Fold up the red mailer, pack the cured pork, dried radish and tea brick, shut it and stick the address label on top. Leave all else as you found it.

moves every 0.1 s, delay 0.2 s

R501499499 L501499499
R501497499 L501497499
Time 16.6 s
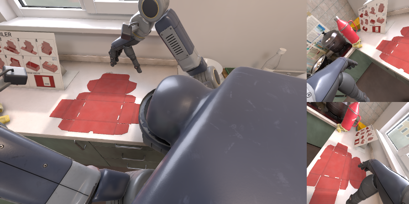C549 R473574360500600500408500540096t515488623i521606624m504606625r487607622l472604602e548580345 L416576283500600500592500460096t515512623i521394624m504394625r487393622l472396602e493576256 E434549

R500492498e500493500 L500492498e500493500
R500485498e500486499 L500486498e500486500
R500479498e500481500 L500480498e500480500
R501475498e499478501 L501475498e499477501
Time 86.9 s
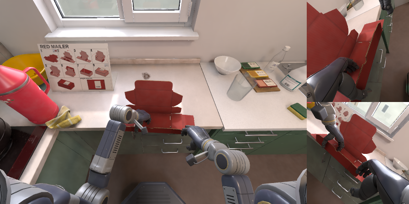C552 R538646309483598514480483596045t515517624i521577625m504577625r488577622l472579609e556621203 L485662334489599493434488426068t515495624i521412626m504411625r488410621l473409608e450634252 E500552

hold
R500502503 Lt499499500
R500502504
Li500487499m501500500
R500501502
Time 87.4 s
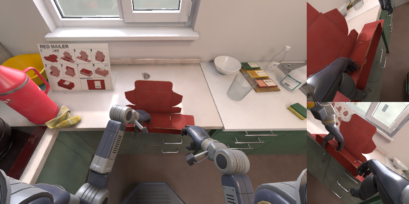C552 R538646309483598514480483596045t515517624i521577625m504577625r488577622l472579609e556622204 L485662334489599493434487426069t515495624i521412625m504411625r488410621l473409608e450634252 E500552

hold
hold
R505512502504507497500
R510524502507513495500 Lt499500500
R510528501508515494500
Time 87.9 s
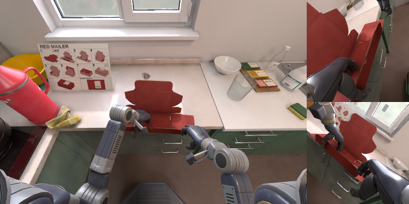C552 R538647310484597515481482596045t515517624i521577625m504577625r488577622l472579609e555620201 L485662334489599493434487426069t515495624i521412625m505411625r488410621l473409608e450634252 E500552

R510527502508515494500 Li500486499
R509527503508514495500 Lt499499500
R508527505507513495500
R508526510504507497500 Li500486498
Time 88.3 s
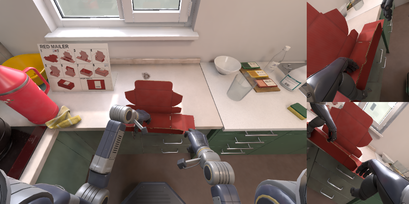C552 R543659311497596529501471596045t515517624i521577625m504577625r488577622l472579609e545613194 L485662334489599493434488426069t515496624i521412626m505411625r488410621l473409608e450634252 E500552

R508524514 Lt499498500i500488498r500503500l500502501
R507515514500499500500 Lt500492500i500498499m499502500r500504500l500504501
R505505512500498500500 L499511500t500486500i500502500m500504500
R503501510500497500500 L498510500t500488500i500502500m500503500
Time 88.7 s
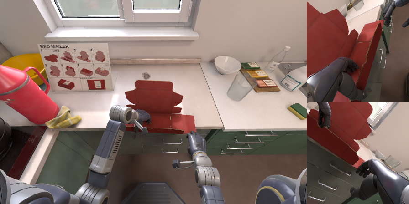C552 R547669315503594534508466594045t515517624i521577625m504577625r488577622l472579609e541616198 L485662334489599493434488426069t515495624i521412626m505411625r488412621l472410609e450634252 E500552

R502501509500497500500 L498509499i500504500m500504500r500503500l500502500
R502501510499497500500 L498508498t499495500i500503500r500504500l500503500
R502500508499497500500m500502501 Lt499497500i500503500m500501500
R499495497m500503501 L499509498t499499500i501503501
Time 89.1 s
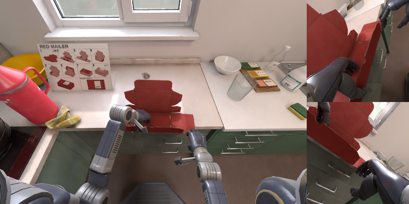C552 R548669319502594535504465594044t515517624i521577625m504575625r488577622l472579609e547620201 L485662334489599493435487425061t516489625i520411625m504416625r488415621l473414610e450634252 E500552

R496489486499499500500m499504501 L499511497
R494487485496495503500m500501500 L498512497t498499500i501501500
R492487491494490505500 Lt498499500m500499500
R492488496492488506500
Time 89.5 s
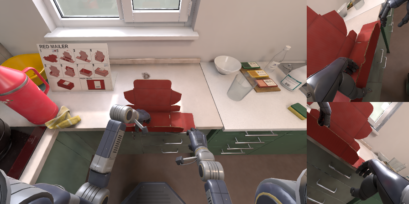C552 R547666316500594533501467594045t515517624i521577625m504578626r488577622l472579609e551617197 L485662335489599493435488425062t517490625i520411625m504416625r488418621l473416610e450634252 E500552

R492488498491488507500 L498511497i501501501
R491488498491487507500 Lt499499500
R491488497492488506500
R494493498496493504500
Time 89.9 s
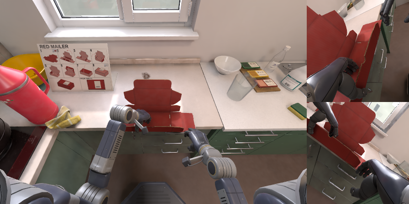C552 R543661313485597520486478597045t515517624i521577625m504577626r488577622l472579609e563620202 L485662335489599494435488425063t516491625i520412625m504415625r488418621l473416610e450634252 E500552

hold
hold
hold
R500500500
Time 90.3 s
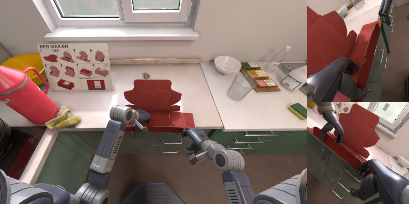C552 R541658312479597513478482596045t515517624i521577625m504577626r488577622l472579609e565621204 L485662335489599494435488425063t517491625i520412625m504415625r488418621l473416610e450634252 E500552

R497501501499499501500 Lt498500500
R491502502498498502500 L498511497t498501500m500499500r500498500l500498500
R491502509 L499512498t498502500i501501500m500498500r500495500l500495500
R498500522499499501500 Lm500498500r500495500l501498500
R501499530499500501500 Li502500500l500498500
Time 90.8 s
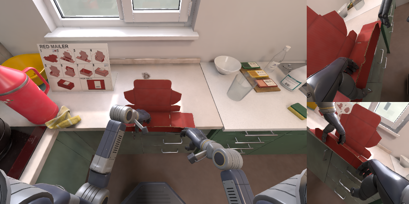C552 R538659314478597511477483596045t515517624i521577625m504577626r488577622l472579609e564623207 L485662335489599494435488425065t516494624i520413625m504414625r488415621l472413609e450634252 E500552

R498499533499502500500 L498511497i502500501l500498500
R491499531496504499500
R482497527492508498500
R475496520491510498500 Li502499501
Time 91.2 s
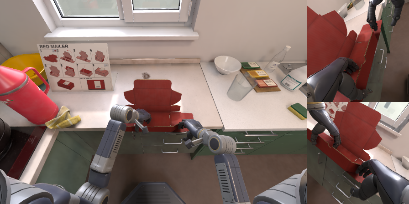C552 R537659327477597508479487597044t515517624i521576625m504577625r488577622l472579609e559631223 L485662335489599494435488425066t516495624i520413625m504413625r488412621l473411609e450634252 E500552

R470496512491510499500
R468498502493507499500i500502500 Lt498498500
R469499491497503500500
R475500484499501500500 Li502498500
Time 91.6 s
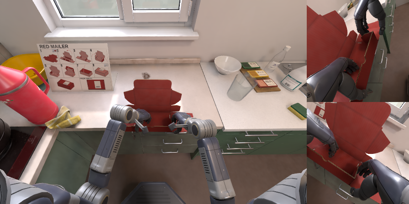C552 R525657332480598498493500600045t515517624i521576625m504577625r488577622l472579609e556634236 L485662335489599494435488425066t516495624i521414626m504413625r488412621l473412609e450634252 E500552

R484501482
R491501487
R496500494 Lt498497500
R507500506i500499500
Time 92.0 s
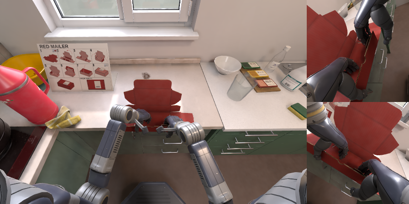C552 R517657325480598498494501600046t515517624i521578625m504577625r488577622l472579609e559633233 L485662335489599494435488425066t516494624i521413625m504413625r488412621l473412609e450634252 E500552

R521499521
R527488525499500501500t500505500i500498500m500499500r500495500l500495500
R523471517498500503500t501518497i500491499m500495499r500498500l500497500 Lt497498499
R514469508498500503500t503532491i500483497m500490498l500499500 Li503498501
